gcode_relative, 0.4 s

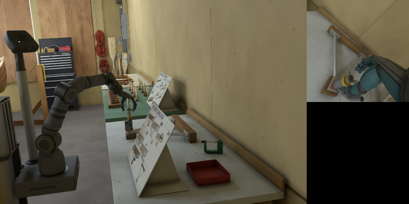R 488 210 177, 0 0 -100, 95 -30 0, 46, tips 13 6 105, 18 64 105, 3 66 105. Base. Camera 349 -1514 587, 16 96 -21, 98 -18 -6

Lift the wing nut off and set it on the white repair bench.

G91 G1 X0.8 Y-0.2 Z-12.2 A0.0 B0.0 C0.0 S36.4
M100 (thumb) 0.0 1.4 0.3
M100 (index) 0.0 -3.1 0.2
M100 (middle) 0.0 1.0 0.0
